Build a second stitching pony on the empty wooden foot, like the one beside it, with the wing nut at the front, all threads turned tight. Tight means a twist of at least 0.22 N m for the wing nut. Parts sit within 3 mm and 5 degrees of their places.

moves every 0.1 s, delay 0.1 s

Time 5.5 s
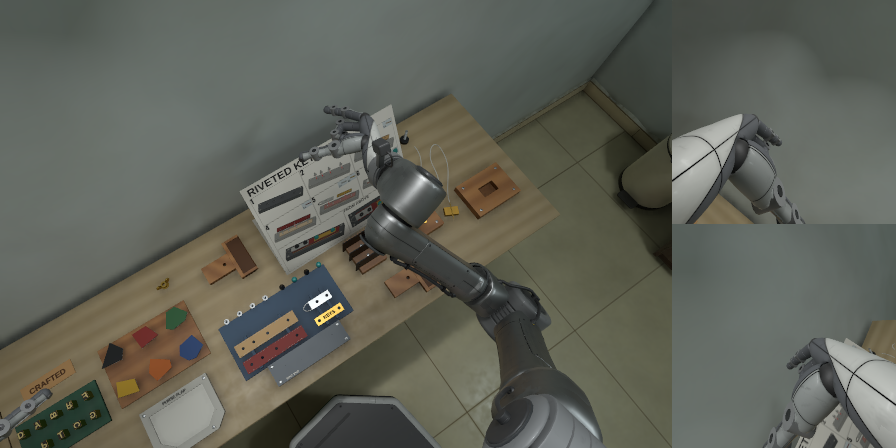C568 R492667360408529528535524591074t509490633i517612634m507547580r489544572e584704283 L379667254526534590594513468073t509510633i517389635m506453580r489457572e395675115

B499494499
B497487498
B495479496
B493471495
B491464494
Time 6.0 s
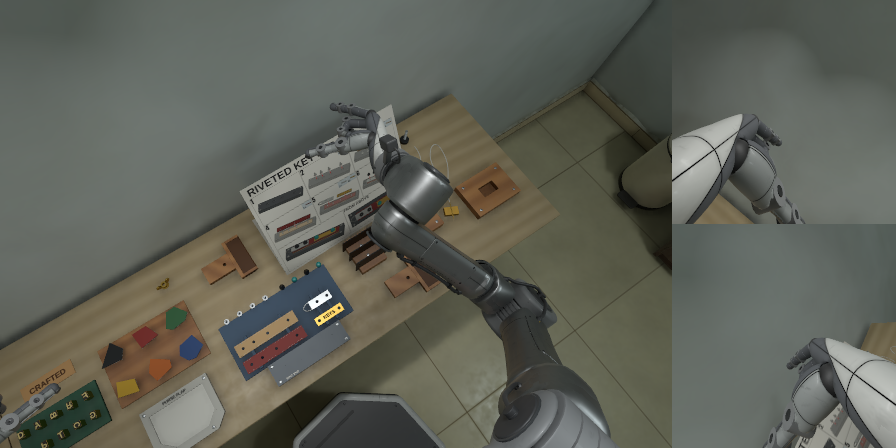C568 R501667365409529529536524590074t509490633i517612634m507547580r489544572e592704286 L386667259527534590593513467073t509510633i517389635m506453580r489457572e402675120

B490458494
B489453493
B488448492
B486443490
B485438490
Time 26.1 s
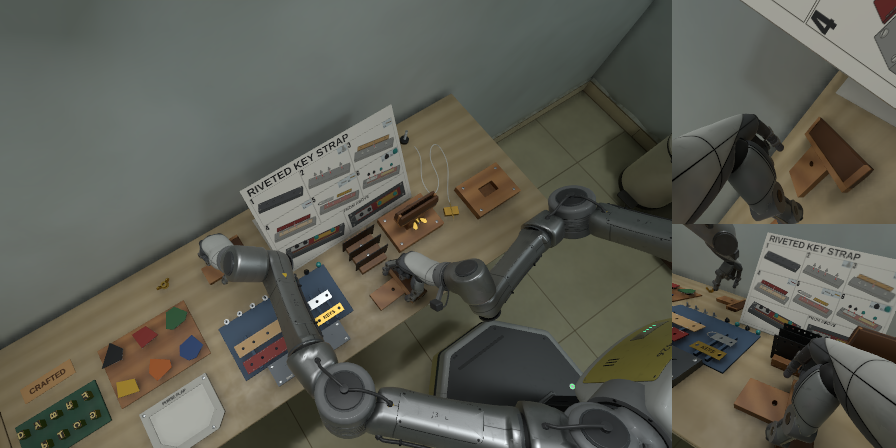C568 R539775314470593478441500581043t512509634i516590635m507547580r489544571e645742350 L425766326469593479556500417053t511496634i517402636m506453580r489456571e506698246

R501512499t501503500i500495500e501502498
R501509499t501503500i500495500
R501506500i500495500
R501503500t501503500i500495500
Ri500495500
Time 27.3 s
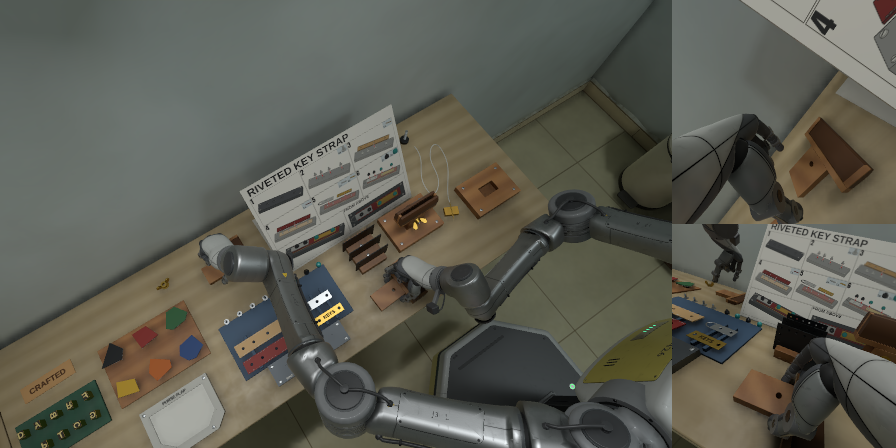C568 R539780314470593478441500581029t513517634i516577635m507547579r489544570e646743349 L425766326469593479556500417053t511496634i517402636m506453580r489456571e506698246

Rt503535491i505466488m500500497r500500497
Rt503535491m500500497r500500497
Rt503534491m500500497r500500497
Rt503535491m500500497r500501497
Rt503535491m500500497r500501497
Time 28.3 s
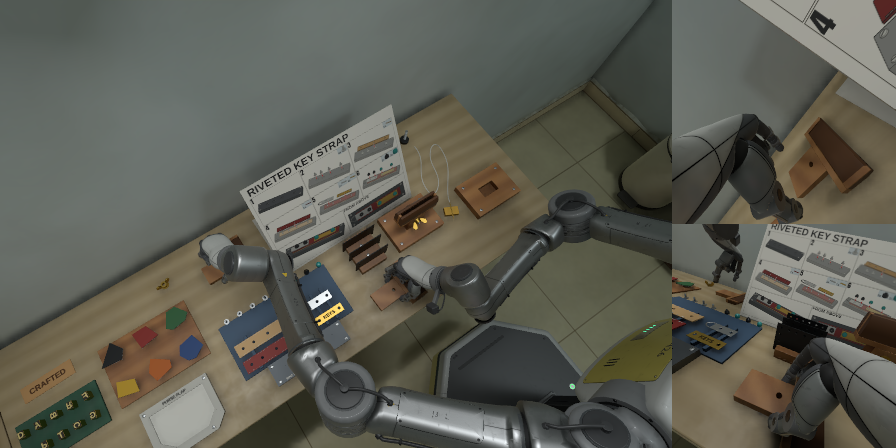C568 R539780314470593478441500581028t513518634i515577635m507548569r489545561e646743349 L425767327469593479556500417048t511492634i517404636m506453580r489456571e507699248

Rt502535491 L503513507t500498500i499504500
Rt502535491 L504516506i499504500
Rt502535491 L503516504i500504500
Rt502535491 L503514502t500499500i500504500
Rt502535491 L502512501i500504500
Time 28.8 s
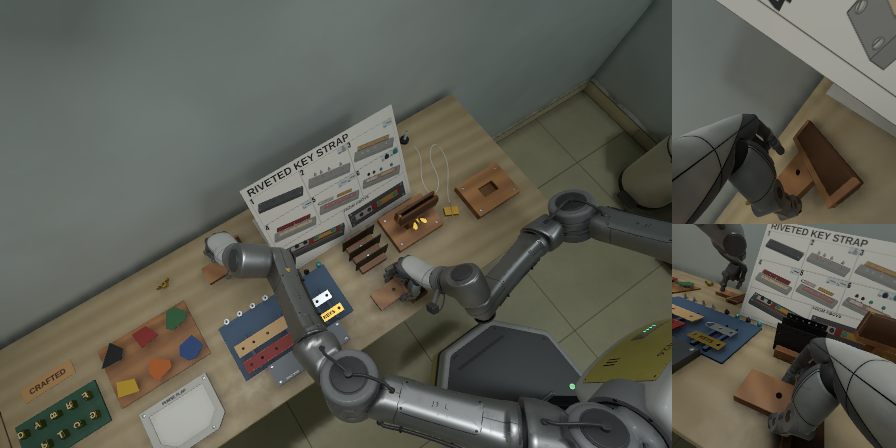C568 R539780314470593478441500581029t513518634i515577635m507548567r489547560e646743349 L426775330469593479556500417042t512490634i516410636m506453580r489456571e509704253

Rt501535491 L503510500i500505500
Rt501535491 L502507499i500505500
Rt501535491 L502503499i500505500
Rt501535491 Lt500499500i500506500
Rt501535491 Lt499504500i500506500
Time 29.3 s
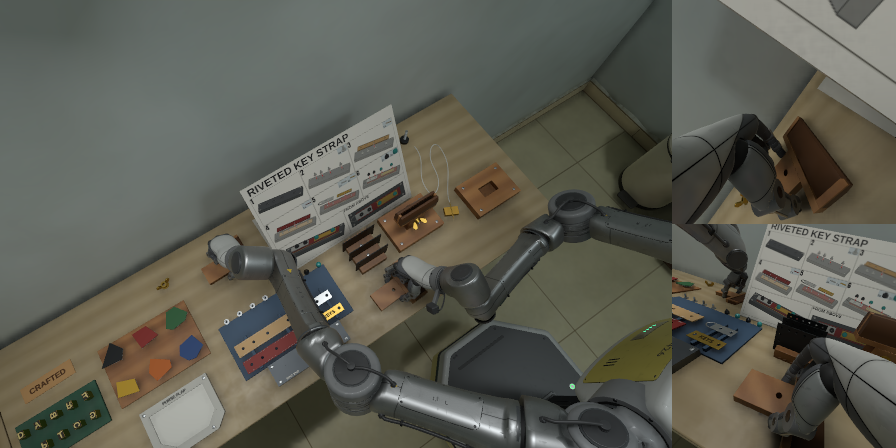C568 R539780314470593478441500581029t513518634i516577635m507548567r489547560e646743349 L426780330469593479556500417038t512489634i516418636m506453580r489456571e510707255

Rt501535491 Li500506500
Rt501535491 Li500506500
Rt501535491 Lt500503499i500506499
Rt501535491 Li500507499
Rt501535491 Li500506500
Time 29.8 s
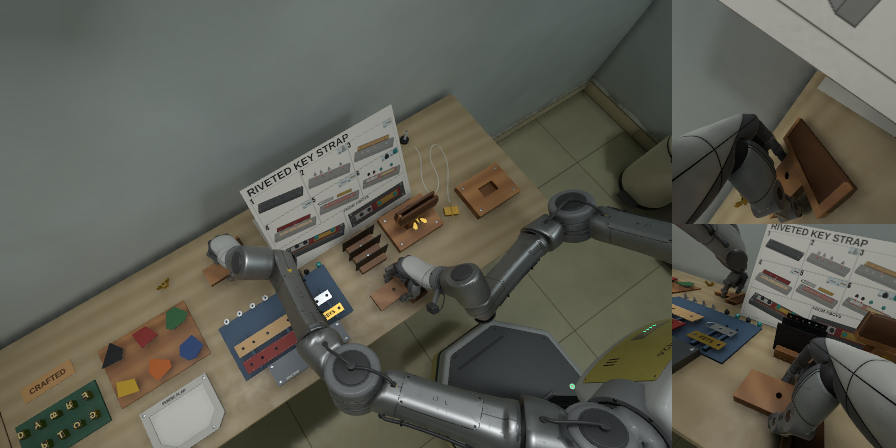C568 R539780314470593478441500581029t513518634i516577635m507548567r489547560e646743349 L426780330469593479556500417038t511494634i516426635m507453580r489456571e510707255

Rt501535491 Lt500501500
Rt500535491 Li500504500
Rt500535491 Li500506500
Rt500535491 Lt500498500i500502499
Rt500535491 Lt501485500i502511496m500500499r500500499
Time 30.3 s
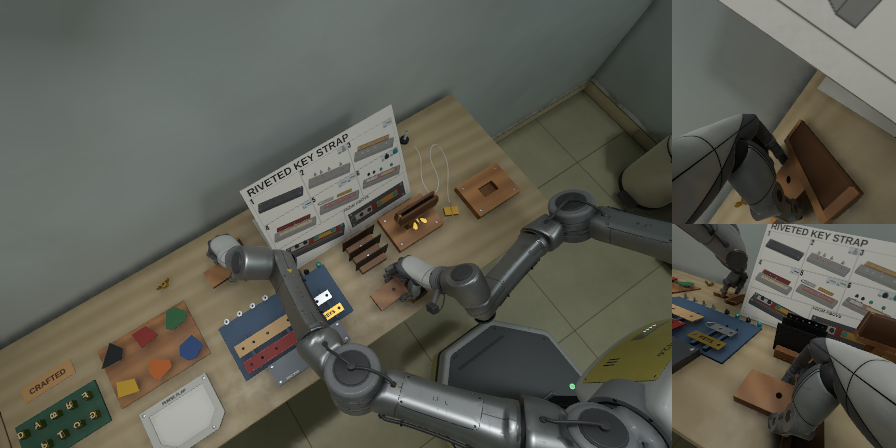C568 R539780314470593478441500581029t513517634i516577635m507548567r489547560e646743349 L426780330469593479556500417037t511496634i516432636m507453580r489456571e510707255

Rt500535491 Lt502471498i504522491m500500496r500500497
Rt500535491i506465488 Lt503461494i506531486
Rt500535491 Lt502463494m500500497r500500497
R502498499t500535490i499467487 L503497499t503463494i506532486m500500497r500500497
R504489501500498501500t502536490i486471488 L503487495t502463494m500500497r500500497
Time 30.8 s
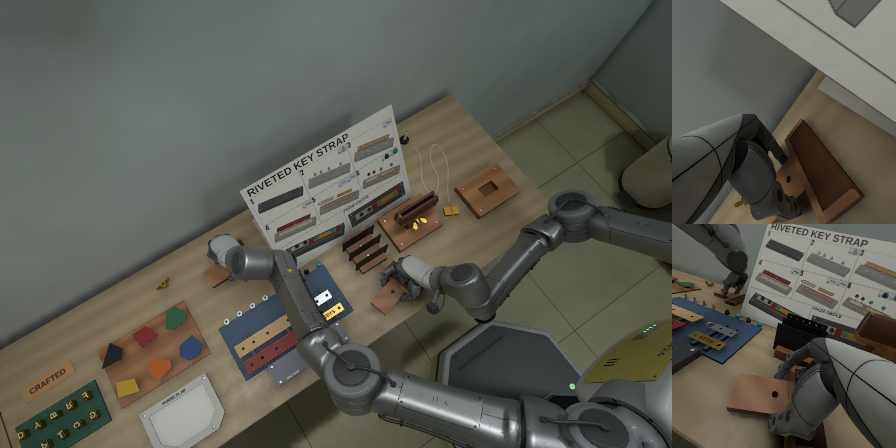C568 R539779314470593478441500581027t513518634i532574636m507548567r489547560e646743349 L426780330469593479556500417033t512492634i517433635m507453576r489456567e510707255

R508476502500496502500t502535490i489469487 L504475489500501500500t502463494m500500497r500500497
R518466504502491504500t503535491i503467488e513488524 L507464481501505497500t502463494m500500497r500499497
R529463506505486506500t503536490e523485533 L512458475502510493500t502463494m500500497r500499497
R536467511507484506500t503536490e532484537 L517456475503514490500t502463494m500500497r500499497
R539474515508485505500t503536490e536483535 L521458478503516489500t502463494m500500497
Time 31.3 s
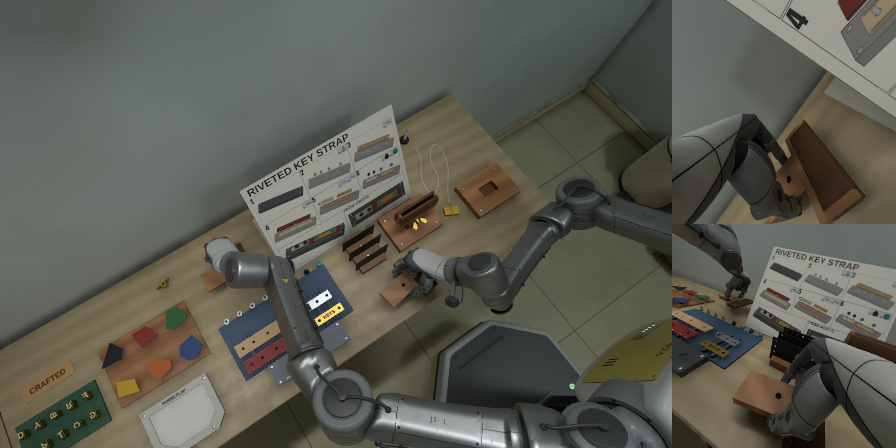C568 R547765316467592477430492571029t513517634i518576635m507548567r489547560e655738362 L429765322472595484547499412034t512492634i517433635m507453571r489455563e505693236

R539481518510485504500t503536490 L526461482502516488500t502463494m500499497r500499498
R539485520512486503500t503536490 L530462487502516488500t502463494
R537489521513486502500t503536490 L536464492503516488500t502463494r500498499
R535490521514487501500t503536490e537477526 L540465495503516488500t502463494
R533492522515488501500t503536490e535475523 L543468500503516488500t502463494e501485491
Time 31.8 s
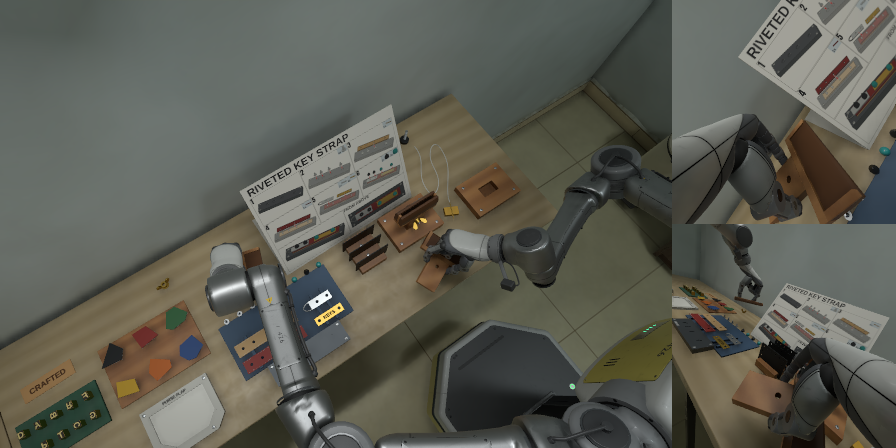C568 R568757327466594490414474544029t513517634i518576636m507548567r489547560e676728377 L447745316490599495517497401034t512492634i517433635m507452568r489453560e504680222

R531494523515489501500t504535490e535476520 L546470504503515488500t502463494e500487495
R530496523515489500500t504536490e535477516 L548473509502515489500t502463494
R528496523515489500500t504535490e534477513 L549476512502514490500t502463494
R526496523516490500500t504535491e532477511 L549478515502513490500t502463494
R525497523516491499500t504535491e531478510 L549480516502513490500t502463494
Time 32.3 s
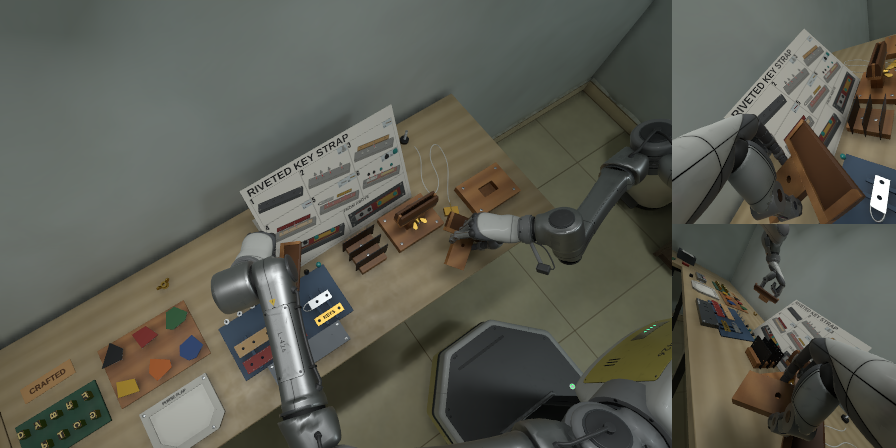C568 R583754341465593511408464517029t513517634i518576635m507548567r489547560e694717385 L472732320507600500491500400034t512492634i517433635m507452568r489453560e505674219

R524498523516491499500t504536490e529478507 L549482518502512491500t502463494
R522499523516491499500t504536490 L549484520502512491500t502463494
R521499523516491499500t504536490 L549485522502511492500t502463494
R520500523517492498500t505536490 L550487523502511492500t502463494
R518500523517492498500t505536490 L549487524502510492500t502463494
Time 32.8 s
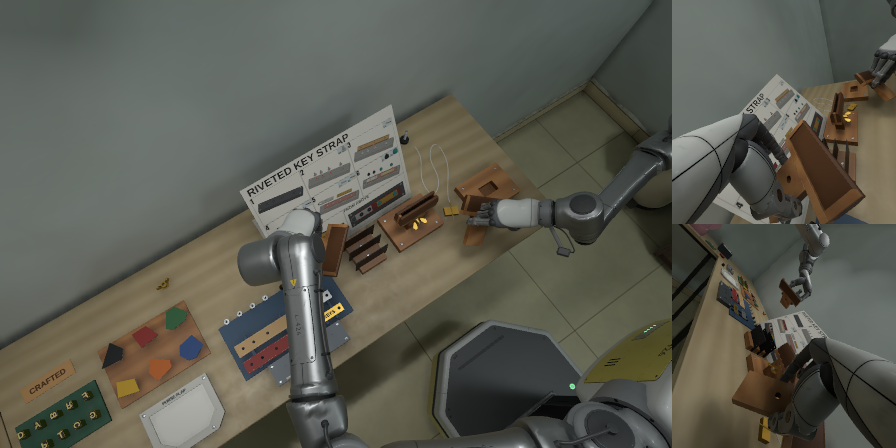C568 R593754353464588530407464494029t513517634i518576636m507548567r489547560e710707388 L494725330519598500473506404034t512492634i517433635m507452568r489453560e504675225

R517500522517492498500t505536490 L549488524502510492500t502463494e499505525
R516501522517493498500t505536490 L548489524502510493500t502463494e500503526
R515501522517493497500t505536490 L548489524502509493500t501463494
R514502521516493497500t505536490 L548490525502509493500t501463494
R512502520516493497500t505536490e510487499 L547490525502509494500t501463494
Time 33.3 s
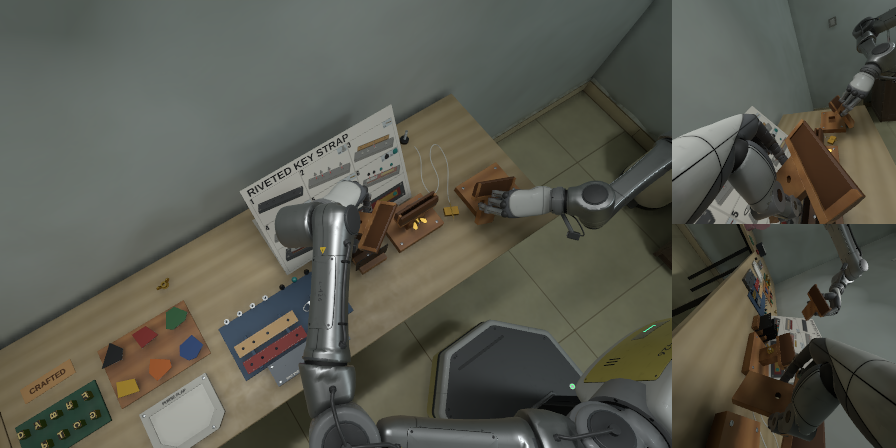C568 R601754366462577551408474471029t513517634i518576636m507548567r489547560e720700387 L520719343532595499457513411034t512492634i517433635m507452568r489453560e504677237

R511502518517494497500t505536490e509489500 L547491525502509494500t501463494
R510502518518494497500t505536490e508491500 L547491525502509494500t501463494
R509503516517494497500e506495499 L547491526502508494500t501463494
R508503515517494496500e505494500 L547490526502508494500t501463494
R507504513517494496500e501496500 L547490525502508494500t501463494
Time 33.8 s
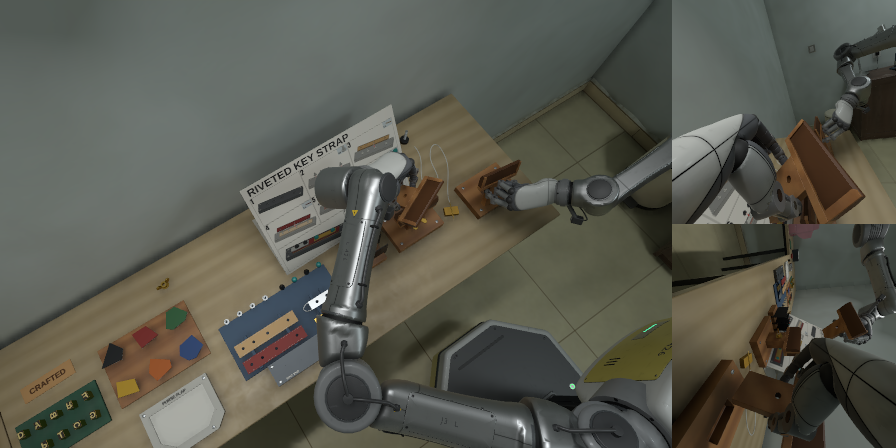C568 R607755377458558570412493453029t513517634i518576636m507548567r489547560e724695387 L548714358542591495444522420034t512492634i517433635m507452568r489453560e507681255

R506504511517495496500e500497501 L547490524502509494500t501463494
R504504508516495497500e497499501 L547489524502509494500t501463494
R503504505515496497500 L546488523502508493500t501463494
R502503502512497497500 L544487520502508494500t501463494
R501503500508498498500 L539488516502508495500t501463494e517504532
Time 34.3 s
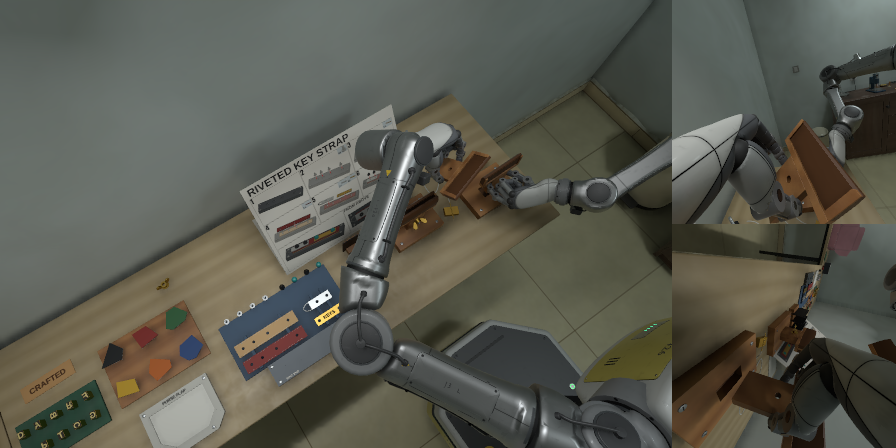C568 R609757382455540580416513446029t513517634i518576636m507548567r489547560e723695387 L573709371551586490435530431034t512492634i517433635m507452568r489453560e515684275

R500501499504498499500 L531489512501506495500t501463494e515502526
L522491507501504496500t501463494e511501518
L512494503501502498500t501463494
Lt501463494
Lt501463494
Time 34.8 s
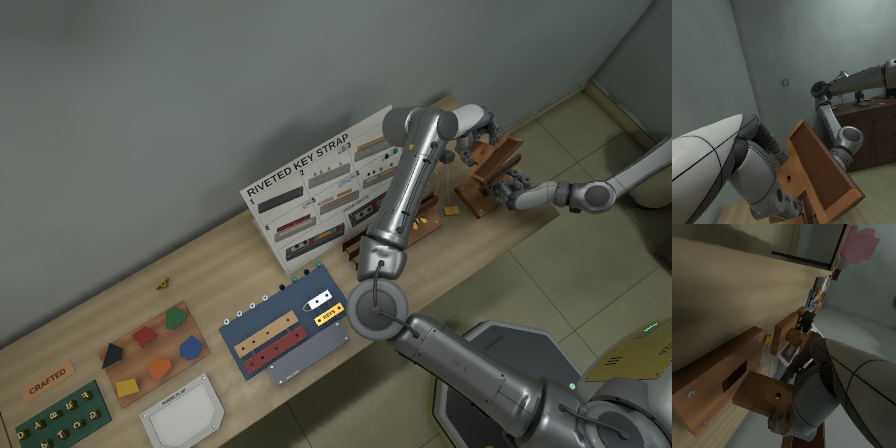C568 R609758382454537580418515445029t513517634i518576636m507548567r489547560e722695387 L583705375554583487431535436034t512492634i517433635m507452568r489453560e520684283

Lt501463494
R500498499 Lt501463494
Lt501463494
R500499499501500500500 L499499498t501463494
R499499498 L498500497t501463494
Lt501463494
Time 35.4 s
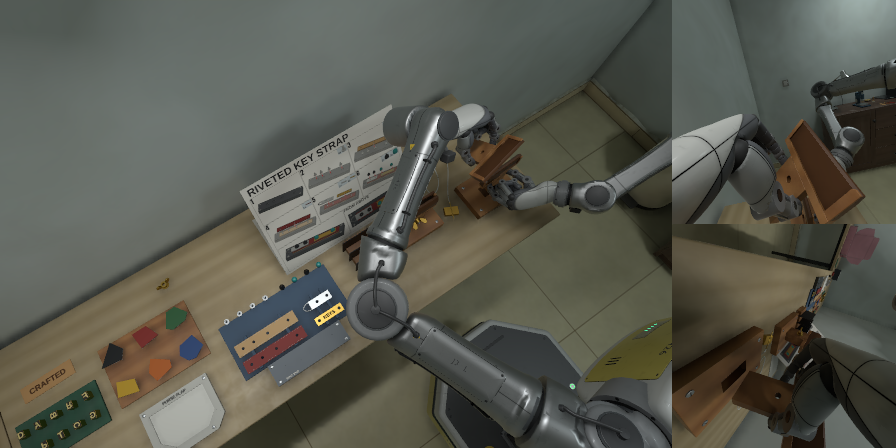C568 R608758382454537581418516446029t513517634i518576636m507548567r489547560e722695387 L582705375554583488432535436034t512492634i517433635m507452568r489453560e519684282

Lt501463494
Lt500463494
Lt500463494
R500500499499501500500t508536490 Lt500463493
R499504500496503501500t508536490 Lt500463493i506531486
R498508501495503502500t508536490 Lt500463493
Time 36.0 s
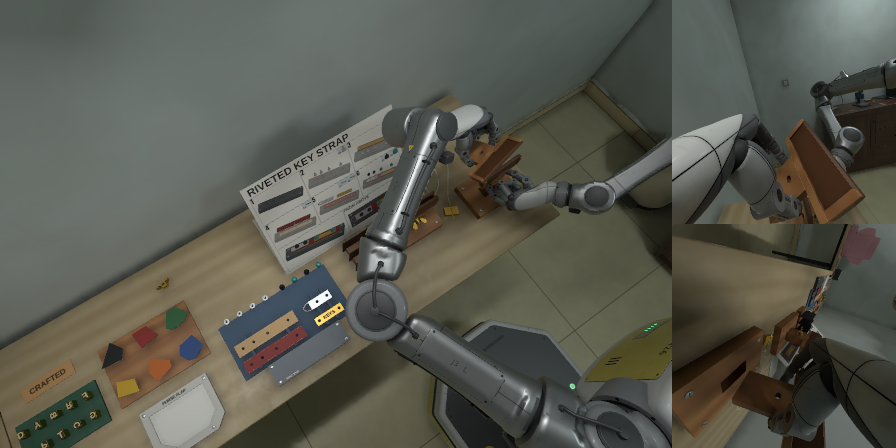C568 R608758382455538581417515446029t513517634i518576636m507548567r489547560e722696387 L582705375554583488432535436034t512492634i517433635m507452568r489453560e519685282

R498509501497502501500t509536490 Lt500463494
R499508499t509536490 Lt500464494
R498504497t509536490 Lt500464494
R498501497t509536490 Lt500463494
R498500498499500501500t509536490 Lt500463494
